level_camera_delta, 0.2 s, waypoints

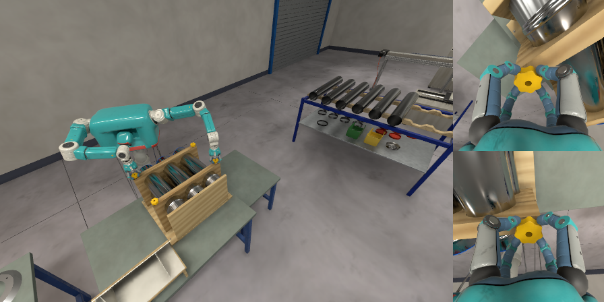R -690 953 915, -1 100 0, -99 -1 15, 39, tips 0 -26 122, 26 0 122, 0 27 122, -26 0 122. L -124 946 1032, 0 100 0, -63 0 -78, 38, tips 0 25 122, 25 0 122, 0 -26 122, -26 0 122. Base. Camera 1464, -3 64 77, 100 4 0

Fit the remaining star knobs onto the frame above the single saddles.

R501502500500500500485t500523487i467501480m501465479r532501482 L503502500500500500485t500475486i466500479m500535479r535500479
